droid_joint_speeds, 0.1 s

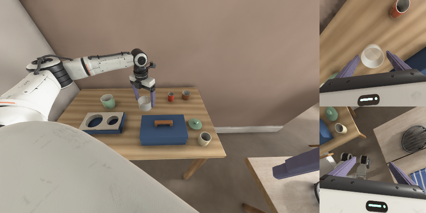R joints 111 60 -87 127 -68 100 -110, 330 -229 217, 0 0 -100, 0 -100 0, 128. L joints 78 59 -81 90 84 -88 31, 490 361 50, 0 0 -100, 0 -100 0, 105. Torso joints 266. Base. Head 31 46. Camera 138 42 496, 59 36 -73, 52 -85 0

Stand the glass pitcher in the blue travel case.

[0.00, 0.00, 0.00, 0.00, 0.00, 0.00, 0.00, 0.00, 0.00, 0.00, 0.00, 0.00, 0.00, 0.00, 0.00, 0.38, 0.000, 0.000, 0.000, 0.00, 0.00, 0.00]
